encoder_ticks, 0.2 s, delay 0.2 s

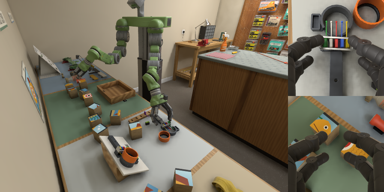R joints -25 40 30 49 78 139 -76, 672 -121 1025, 32 -63 -71, -89 -45 0, 22, tips 18 -19 147, 18 19 147, -18 20 146, -18 -20 146. L joints 32 33 41 30 133 88 -79, 616 637 917, 22 55 -81, 93 -36 0, 33, tips 19 24 146, 18 -25 146, -18 -44 147, -18 45 147. Torso joints 656. Base. Camera 1169 928 1430, -68 -54 -50, -62 79 0
1766,2500,2389,2605,2937,3633,1186,22,18,-19,147,18,19,147,-18,20,146,-18,-20,146,2415,2418,2511,2390,3563,3048,1152,33,19,24,146,18,-25,146,-18,-44,147,-18,45,147,656,0,0,2048

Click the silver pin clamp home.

1765,2515,2376,2594,2943,3626,1197,22,18,-19,147,18,19,147,-18,20,146,-18,-20,146,2415,2435,2469,2375,3577,3015,1175,33,17,25,148,18,-24,147,-18,-45,147,-18,45,147,655,0,0,2048
